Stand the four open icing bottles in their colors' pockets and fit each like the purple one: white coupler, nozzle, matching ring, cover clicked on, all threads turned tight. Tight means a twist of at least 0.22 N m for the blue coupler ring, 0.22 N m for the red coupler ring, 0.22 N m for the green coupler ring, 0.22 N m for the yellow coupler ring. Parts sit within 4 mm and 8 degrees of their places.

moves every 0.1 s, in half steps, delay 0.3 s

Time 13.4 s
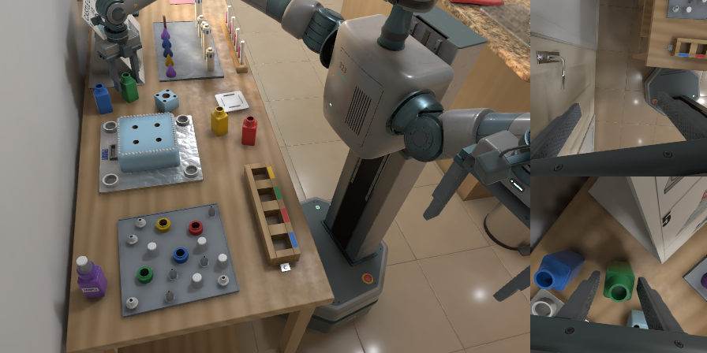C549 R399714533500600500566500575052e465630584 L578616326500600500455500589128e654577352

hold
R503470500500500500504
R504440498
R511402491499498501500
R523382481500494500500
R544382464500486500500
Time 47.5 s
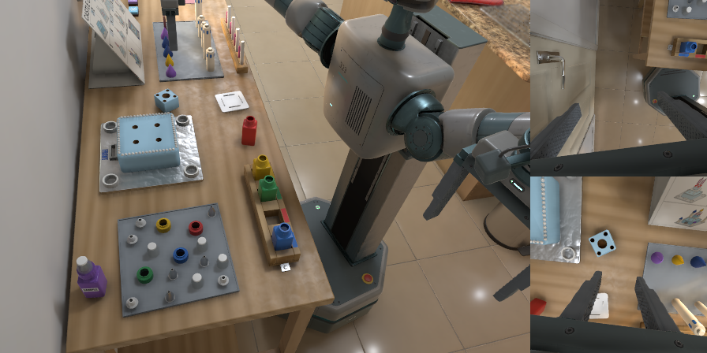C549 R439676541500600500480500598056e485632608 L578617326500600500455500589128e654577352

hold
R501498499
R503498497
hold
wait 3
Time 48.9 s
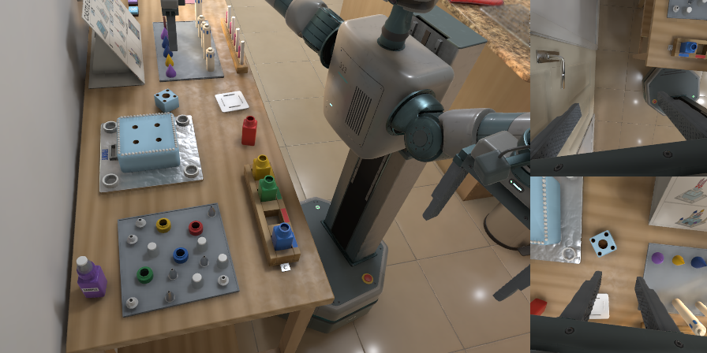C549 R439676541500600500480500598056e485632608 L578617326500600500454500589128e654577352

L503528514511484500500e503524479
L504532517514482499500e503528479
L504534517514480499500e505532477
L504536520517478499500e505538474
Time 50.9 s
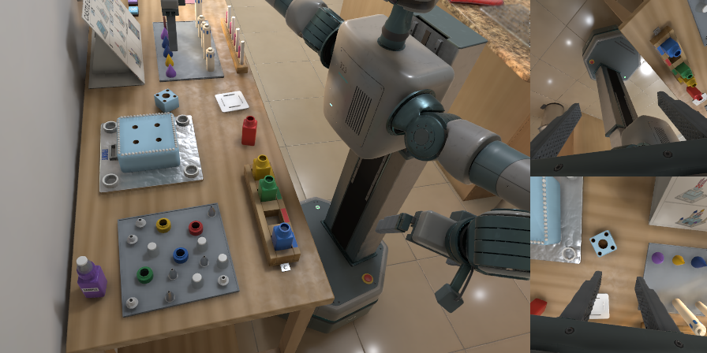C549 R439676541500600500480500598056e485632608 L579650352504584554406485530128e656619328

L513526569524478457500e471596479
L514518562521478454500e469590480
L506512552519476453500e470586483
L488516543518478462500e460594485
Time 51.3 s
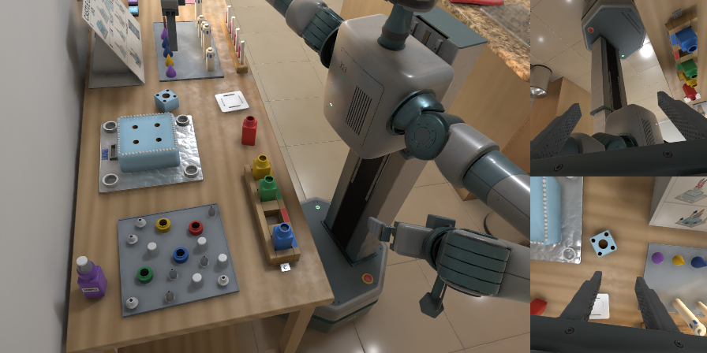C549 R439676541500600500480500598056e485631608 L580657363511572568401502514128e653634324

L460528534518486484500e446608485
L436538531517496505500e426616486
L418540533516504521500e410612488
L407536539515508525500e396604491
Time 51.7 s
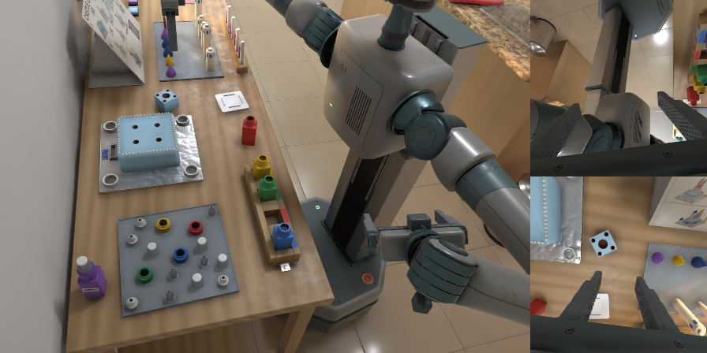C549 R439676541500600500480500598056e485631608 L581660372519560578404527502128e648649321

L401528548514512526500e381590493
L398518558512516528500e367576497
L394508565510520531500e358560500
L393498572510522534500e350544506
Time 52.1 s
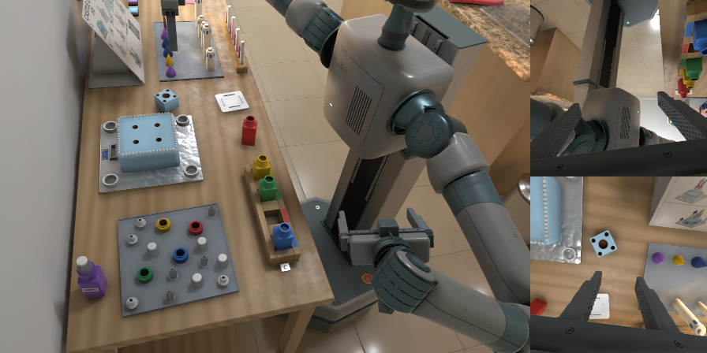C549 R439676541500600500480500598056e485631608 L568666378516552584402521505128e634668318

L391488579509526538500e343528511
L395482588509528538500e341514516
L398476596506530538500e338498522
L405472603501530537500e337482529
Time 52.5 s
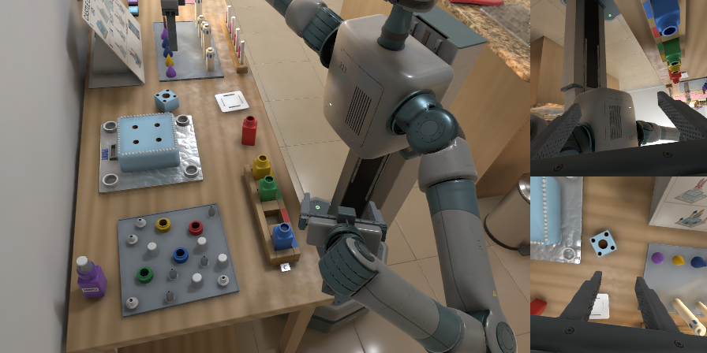C549 R439676541500600500480500598056e485631608 L550669388517549585402504517128e610679318

L411470608500530535500e339466536
L421468615496530534500e343454543
L428470619494532533500e348438550
L438470623491532533500e356428555
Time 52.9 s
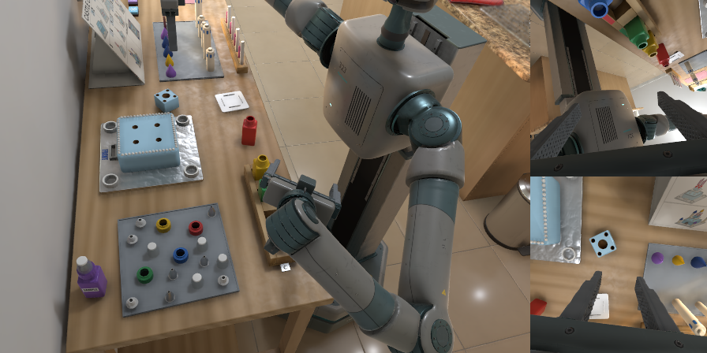C549 R439676541500600500480500598056e485631608 L532666404522550584408483534128e583680322

L446474624490532534500e368422560
L455478625489532533500e375414567
L464482622484530532500e384408575
Re496502496 L472488619483530530500e396404578
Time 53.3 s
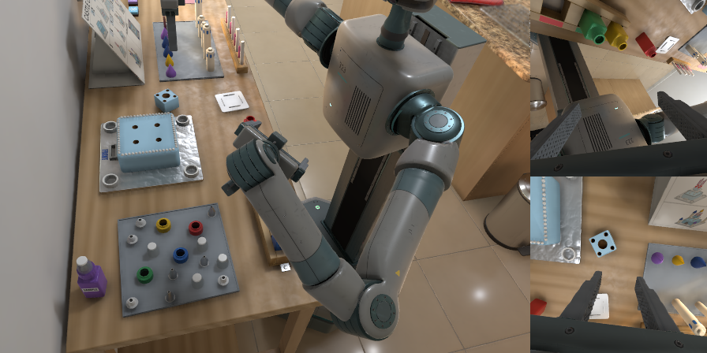C549 R439676541500600500480500598056e485632608 L518660426528559576423467554128e550667332

L478494616481530532500e406400582
L483502610481530529500e418402583
L487506602480528528500e428400586
L490512597480528528500e437400592
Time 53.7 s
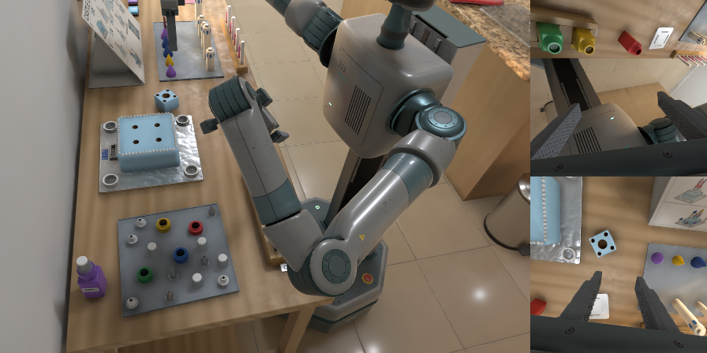C549 R439676541500600500480500598056e485632608 L511657447530571564442460571128e531651346

L494518589477526528500e446402594
L495522582477526528500e456406592
L496526572477524525500e464412592
L497530565478522524500e471418590
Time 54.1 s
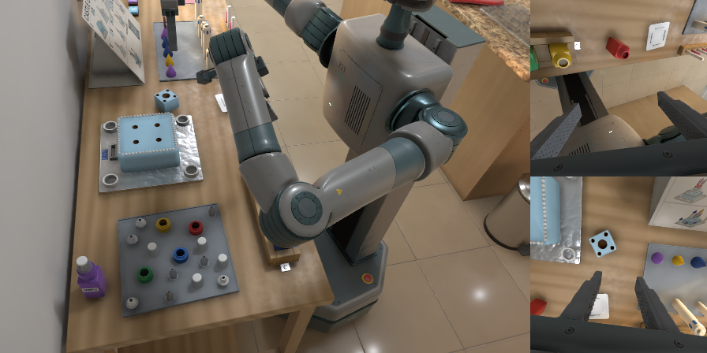C549 R439676541500600500480500598056e485632608 L509659463528581552459461583128e522637357

L497530557477522522500e477424590
L495532550477520522500e484428586
L495532544478520521500e489434583
L494532538480518519500e493440578
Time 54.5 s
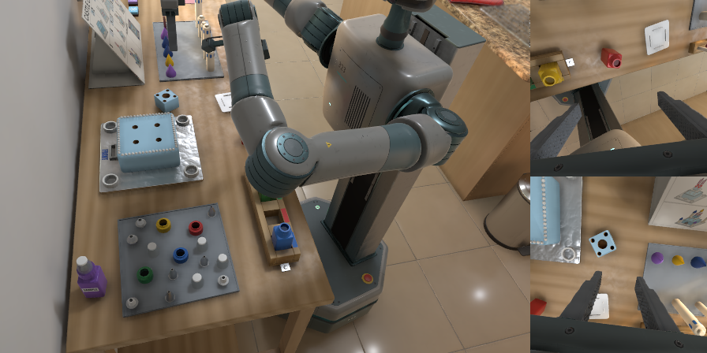C549 R439676541500600500480500598056e485632608 L508663477522591536478469592128e515622373

L496530531481518518500e496446572
L495528526482516516500e497454568
L495526520484514515500e500460562
L494524516485512513500e502464559
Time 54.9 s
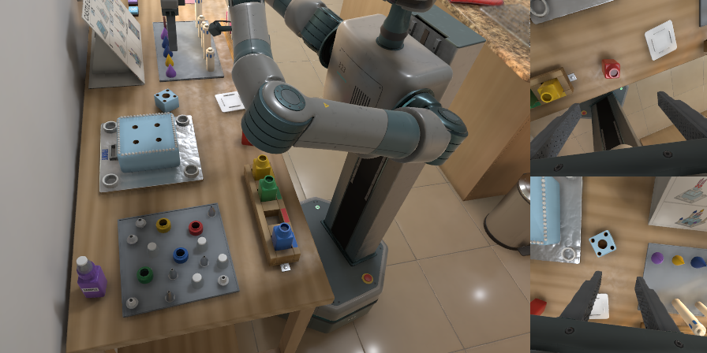C549 R439676541500600500480500598056e485632608 L506669485515597521492480598128e513610387

L493522513485510513500e504468552
L493520510486510512500e503474547
L495516509489508509500e503480541
L497512506490506507500e503484532
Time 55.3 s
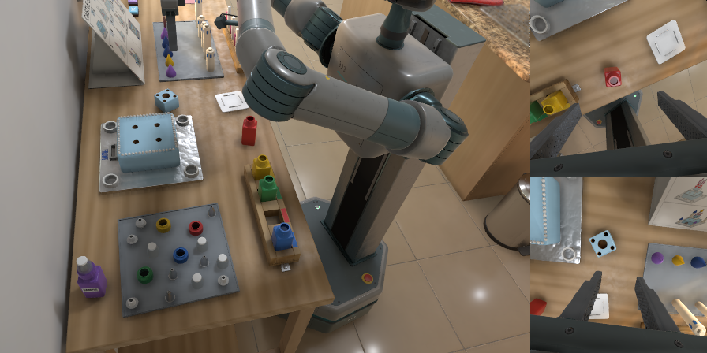C549 R439676541500600500480500598056e485632608 L505674489508599510502490599128e513602398

L499510504495506506500e501490525
L499506501496504504500e501492520
L500504500497502503500
hold
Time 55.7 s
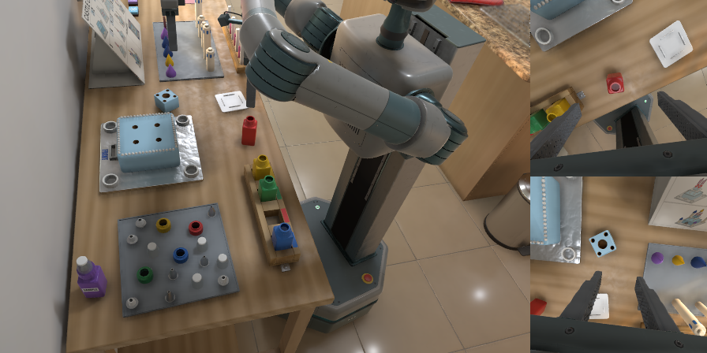C549 R439676541500600500480500598056e485632608 L504677491502600502508498600128e514598406

hold
hold
hold
L504498498
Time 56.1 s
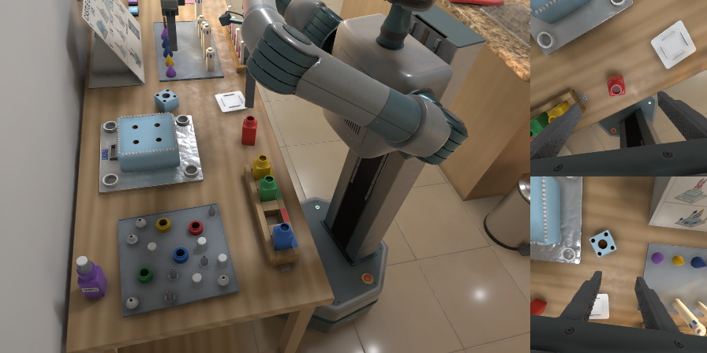C549 R439676541500600500480500598056e485632608 L503678491500600500510500600128e514596408

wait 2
L504524493500500500466
L504552487500500500460
L504582487500500500460
L502598491500500500474
L504608498
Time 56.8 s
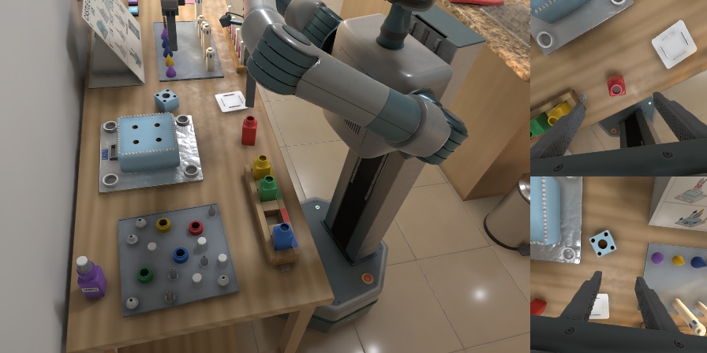C549 R439676541500600500480500598056e485632608 L503680490500600500509500600099e514596408

L504610498
L504598498e479548516
L504582498e484540515
L503560500e488532513
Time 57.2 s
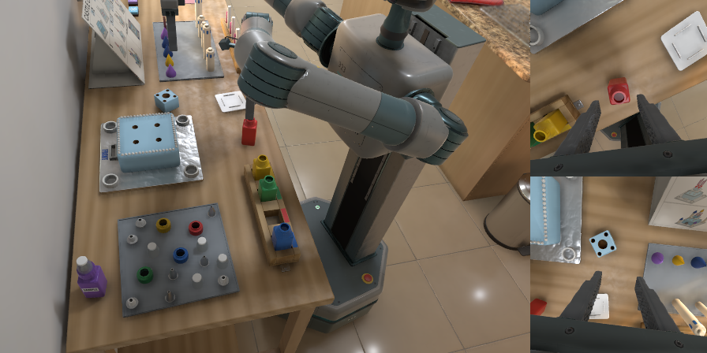C549 R439676541500600500480500598056e485632608 L503697489501600500509500600061e510605408

L503544500
L503526500
hold
hold
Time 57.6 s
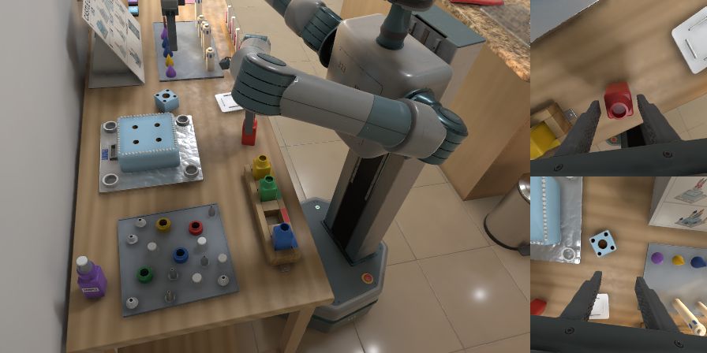C549 R439676541500600500480500598056e485632608 L503711489501600500509500600061e507612410

L503498497500500503478
hold
L501498499
L503498500500498500500
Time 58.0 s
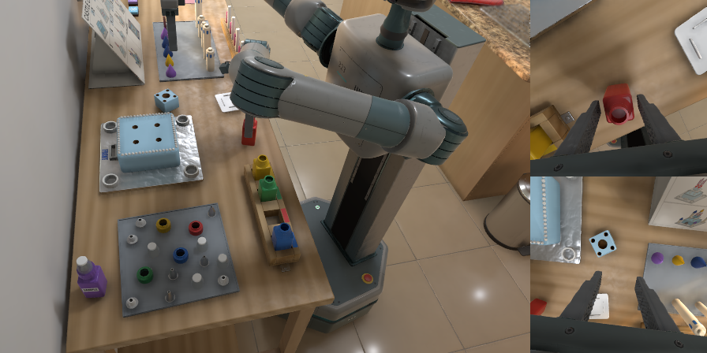C549 R439676541500600500480500598056e485632608 L503713489500600500509500600061e506614411

hold
L503498500500500500496
hold
hold
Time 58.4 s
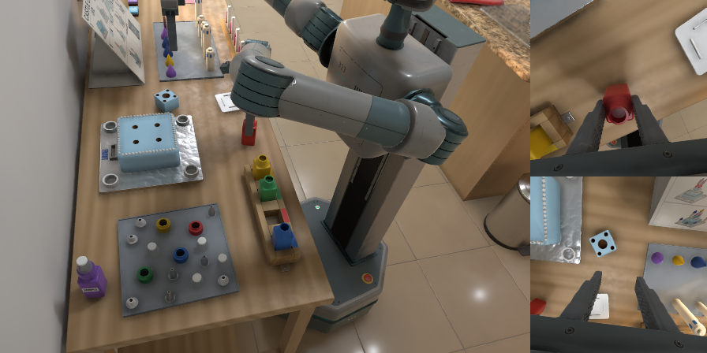C549 R439676541500600500480500598056e485632608 L503713489500600500509500600043e506614411

hold
L503470500500500500504
L504440496
L506404484500498500500
L510386466500496500500
L517384440500492500500
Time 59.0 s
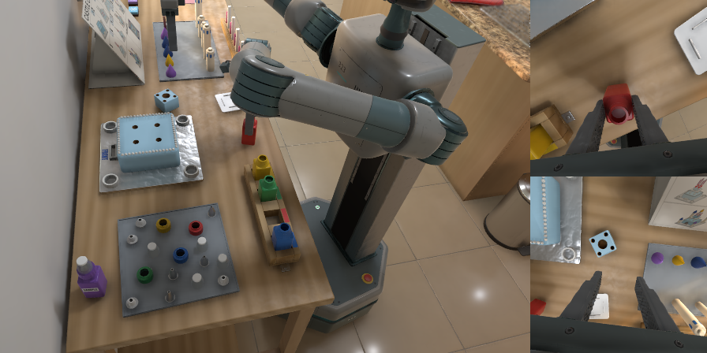C549 R439676541500600500480500598056e485632608 L503710489500600500509500600043e507612410

L522398414500488500500
L528420393500486500500e552450393
L531440378500486500500e558460382
L533460370499486499500e560474376
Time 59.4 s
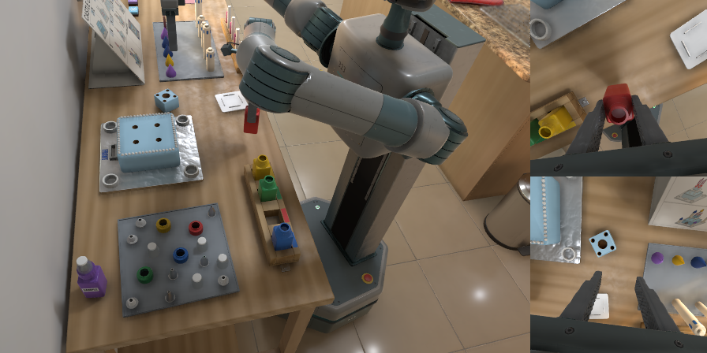C549 R439676541500600500480500598056e485632608 L505694483500600500506500600043e511604403

L534474366499486499500e564488374
L536488364499486499500e569498376
L535494361499486499500
L535496361499486499500
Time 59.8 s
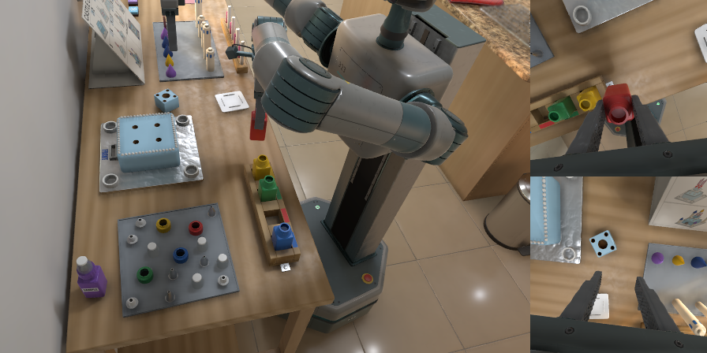C549 R439676541500600500480500598056e485632608 L510683460499600500497500600043e523596378

L535498361499486499500
L537498363500486500500
L536500364500486500500
L534504366499486501500e609528399
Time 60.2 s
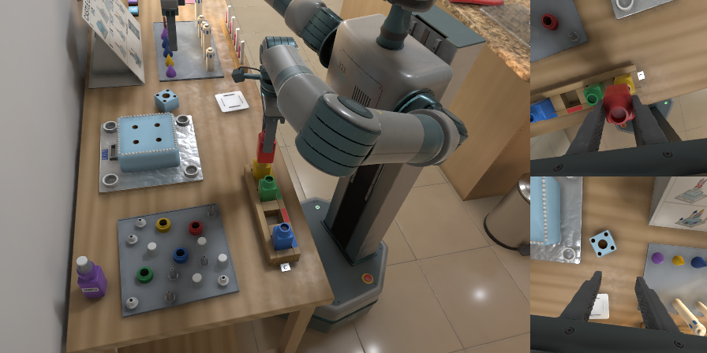C549 R439676541500600500480500598056e485632608 L515683439500600500490500599043e534597361

L532514374497486500500e604532411
L523532413499488499500
L514546453499490499500
L505538486
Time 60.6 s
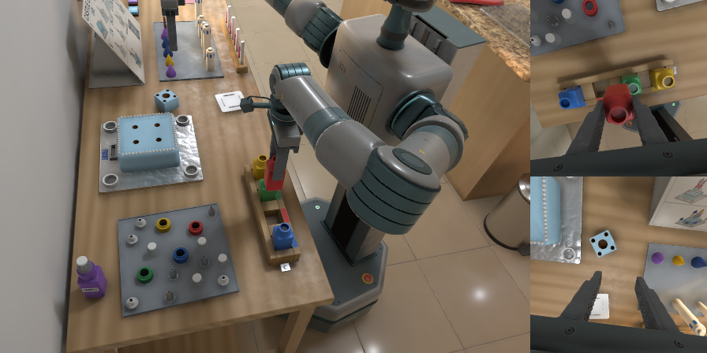C549 R439676541500600500480500598056e485632608 L520683416499600501482499598043e551601341

L503522497
hold
hold
hold
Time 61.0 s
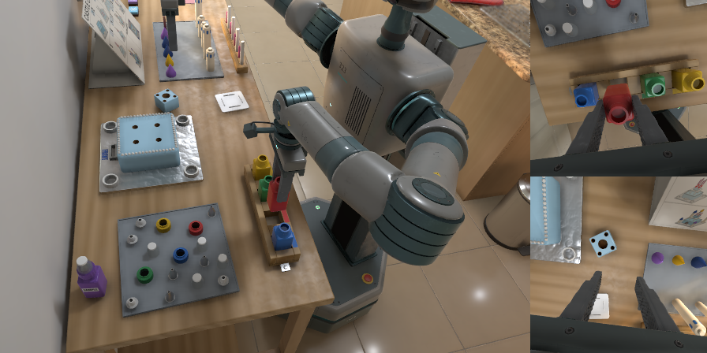C549 R438676541500600500480500598056e485632608 L522690408500600500477500597043e559607333

hold
L501520501500500500506
L501542501
L503562500
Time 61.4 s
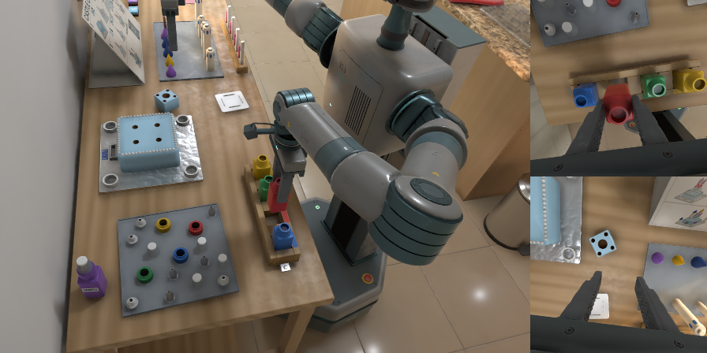C549 R439676541500600500480500598056e485632608 L522691408500600500477500597043e559607333

L503564500
L504556498
L504546498
L503540500
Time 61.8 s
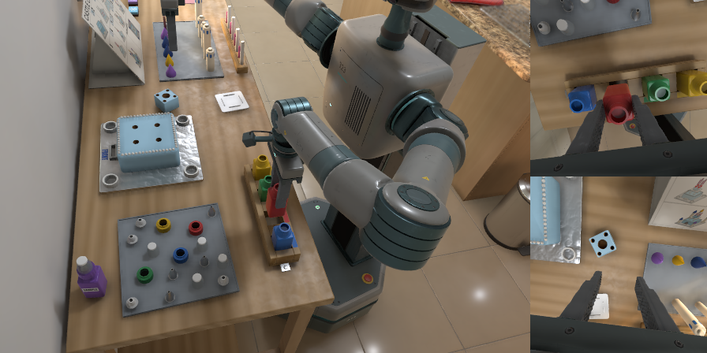C549 R439676541500600500480500598056e485632608 L522698408500600500476500597043e557611333

L503536500e487520502
L503534500
L503530500
L503520500
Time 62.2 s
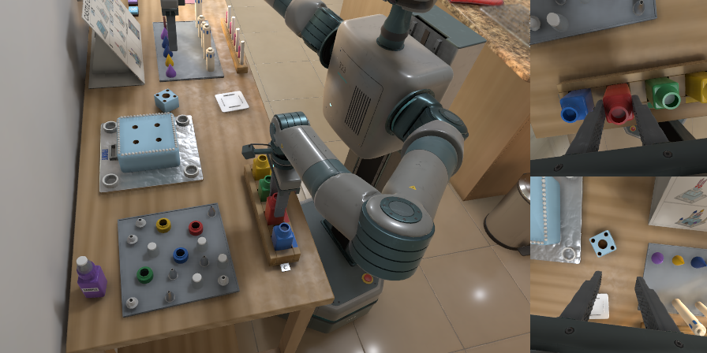C549 R439676541500600500480500598056e485632608 L522706408500600500477500597043e554617332

hold
hold
hold
L503498500500498500513
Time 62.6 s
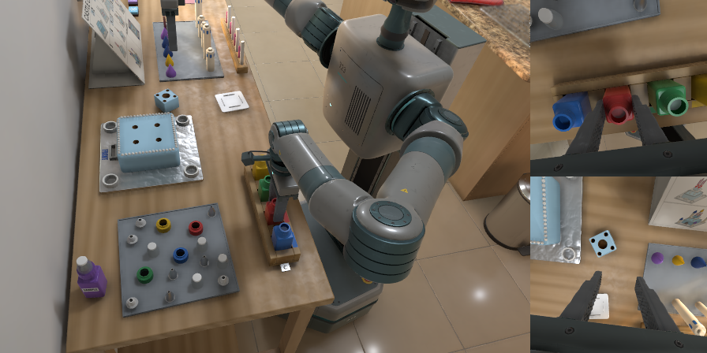C549 R439676541500600500480500598056e485632608 L522711408500600500477500597043e552620333

L503496500
hold
hold
hold
L503494497
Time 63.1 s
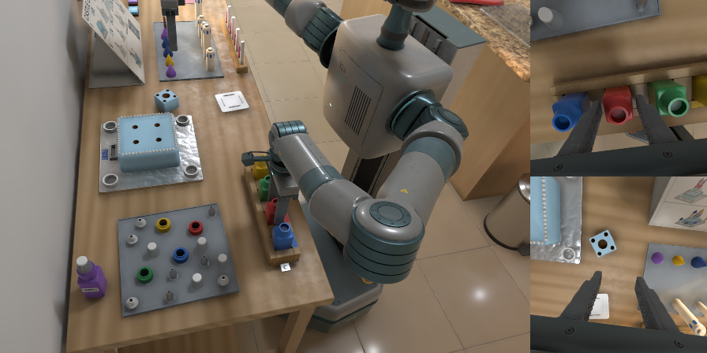C549 R439676541500600500480500598056e485632608 L522711408500600500476500597056e552620333

L503470497
L500440497
L491404495
L481380488500500500522
L461374478
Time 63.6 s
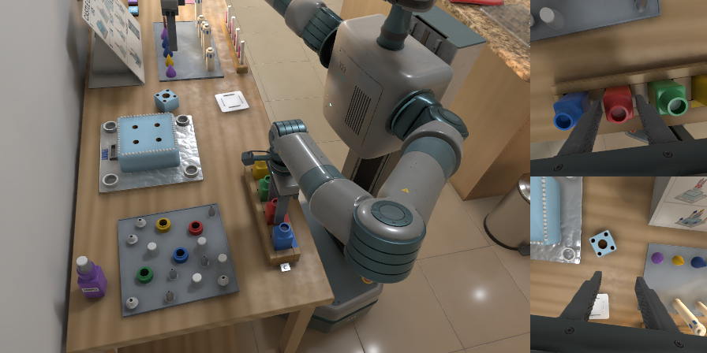C549 R439676541500600500480500598056e485632608 L522710408500600500476500597056e553619332

L442382466500500500532e530446506
L417400454e514462508
L402418445500498500521e498478511
L390440439e481496512
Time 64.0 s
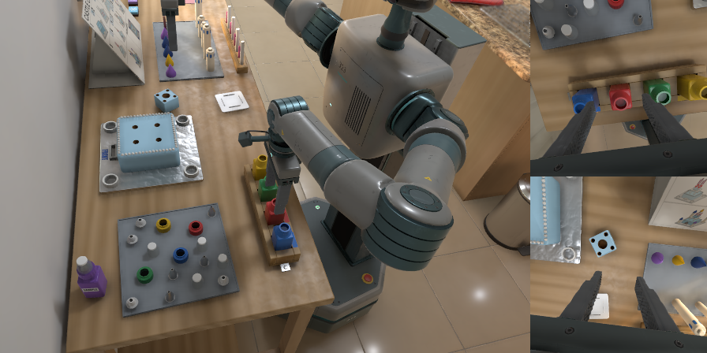C549 R439676541500600500480500598056e485632608 L518690406500600500476500597092e560607333

L383456435499498501508e469504515
L380470433e460508520
L377482430e450514525
L377490430499498501500e444518528
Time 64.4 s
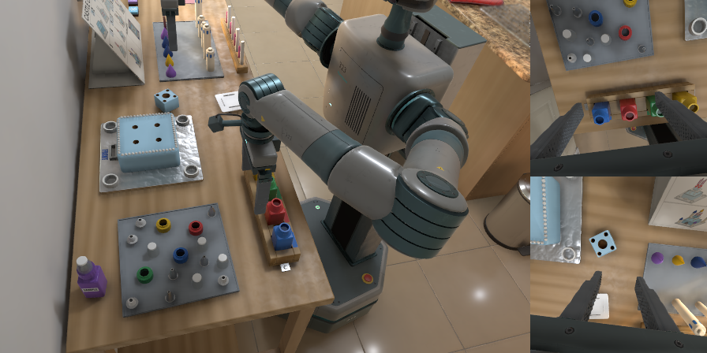C549 R439676541500600500480500598056e485632608 L501676397501600500475500597128e558605335

L378496431e439520534
L394500441e443520532
L417502454e454516529
L451502471
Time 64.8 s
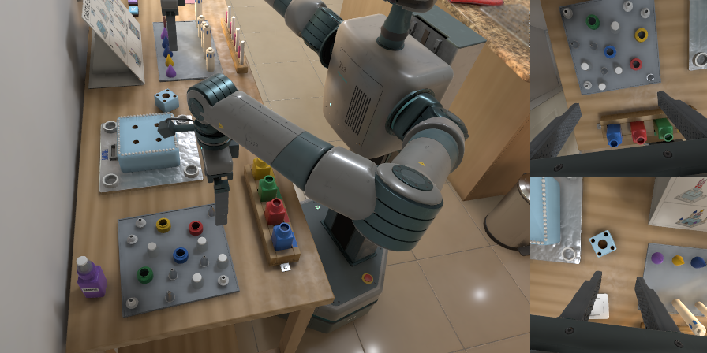C549 R439676541500600500480500598056e485632608 L482673387501600500475500597128e552606338

hold
hold
hold
hold
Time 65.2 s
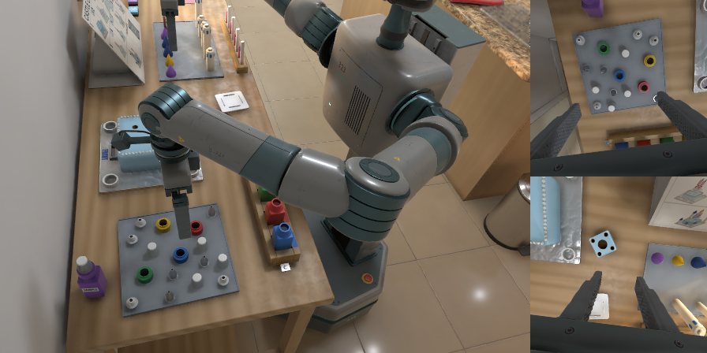C549 R438676541500600500480500598056e485632608 L467673378501600501474500597128e544609343

hold
L522498488500512500484
L544498476500524500464
L565502465501536501500
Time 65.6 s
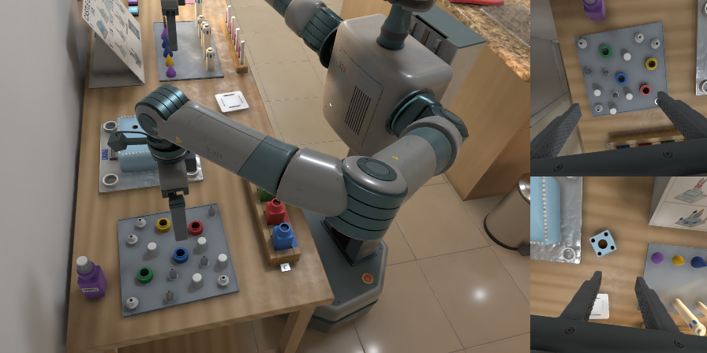C549 R439676541500600500480500598056e485632608 L466673378500600500474500597128e544609343

L575506460501544501480
L576518459500546500500
L572530460500548500481
L564544466500548500500e552532458
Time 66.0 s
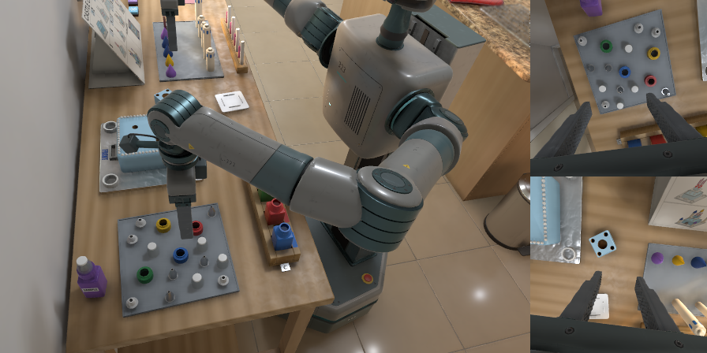C549 R439676541500600500480500598056e485632608 L473673374500600500488500599078e549610339

L557558471500548500482e544536464
L547568475499546499500e537540469
L539574481501546499500e526544475
L528580485501546499500
